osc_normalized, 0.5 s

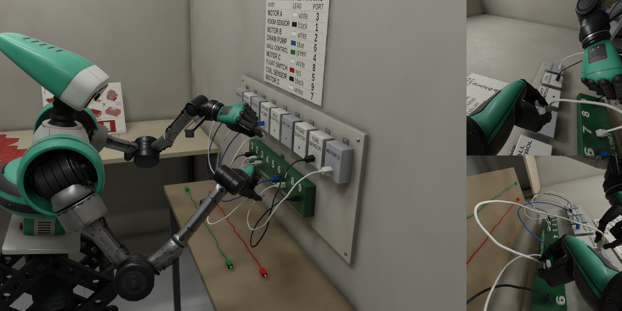R 578 -155 974, 69 15 -70, 4 97 25, 1, tips 12 35 123, 20 58 125, 7 45 62, -10 43 56, -22 42 50. L 607 -82 1138, 76 -29 -57, -7 84 -53, 2, tips 15 -34 124, 17 -58 125, 7 -45 63, -10 -43 56, -22 -42 51. Base. Camera 143 -1232 1522, 30 89 -34, 95 -32 1

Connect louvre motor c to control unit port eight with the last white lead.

[0.380, 0.025, 0.003, 0.019, -0.030, 0.033, 1.00, 0.017, 0.027, -0.021, 0.005, -0.026, -0.017, 0.000, 0.000, 0.000, 0.000, 0.000, 0.000, 0.000, 0.000, 0.000, 0.235, -0.031, -0.069, 0.054, 0.045, -0.133, 1.00, 0.009, 0.044, 0.026, -0.007, -0.044, 0.030, 0.000, 0.000, 0.000, 0.000, 0.000, 0.000, 0.000, 0.000, 0.000, 0.000, 0.000, 0.000]
